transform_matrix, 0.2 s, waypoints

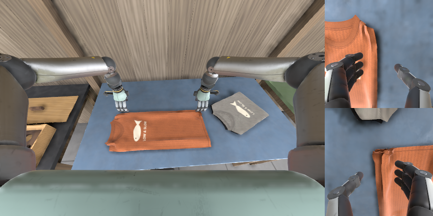R 582 -252 930, 0 -1 -100, -100 -6 0, 74, tips 0 -47 145, 23 45 147, 0 45 147, -23 45 147. L 579 262 931, 0 1 -100, 100 0 0, 74, tips 0 47 145, 23 -45 147, 0 -45 147, -23 -45 147. Base. Head 0 55. Camera 129 0 1540, 57 0 -82, 0 -100 0
right matrix: 0.062 -0.998 0.001 0.582 -0.998 -0.062 -0.014 -0.252 0.014 0.000 -1.000 0.930; gripper: 0.074; thumb: 0.000 -0.047 0.145; index: 0.023 0.045 0.147; middle: 0.000 0.045 0.147; ring: -0.023 0.045 0.147
left matrix: 0.002 1.000 0.004 0.579 1.000 -0.002 0.008 0.262 0.008 0.004 -1.000 0.931; gripper: 0.074; thumb: 0.000 0.047 0.145; index: 0.023 -0.045 0.147; middle: 0.000 -0.045 0.147; ring: -0.023 -0.045 0.147
base: 0.000 0.000 0.000
head: 0.001 0.961

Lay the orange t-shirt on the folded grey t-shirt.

right matrix: 0.097 -0.995 0.000 0.591 -0.995 -0.097 -0.015 -0.233 0.015 0.002 -1.000 0.929; gripper: 0.075; index: 0.023 0.046 0.147; middle: 0.000 0.046 0.147; ring: -0.023 0.046 0.147
left gripper: 0.075; thumb: 0.000 0.048 0.145; index: 0.023 -0.046 0.147; middle: 0.000 -0.046 0.147
base: 0.000 0.000 -0.030
head: -0.001 0.961
